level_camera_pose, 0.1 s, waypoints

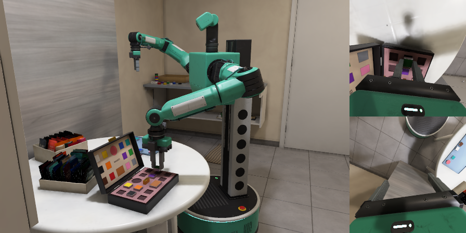R -263 151 1893, 0 100 0, 24 0 -97, 110. L -76 467 1016, 0 100 0, 90 0 -44, 25. Base. Camera 1258, 0 25 97, 100 1 0
R434538723500600500524500403110 L481617504500600500590500456025 B500500500

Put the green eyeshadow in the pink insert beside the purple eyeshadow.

L481619504500600499590500456020
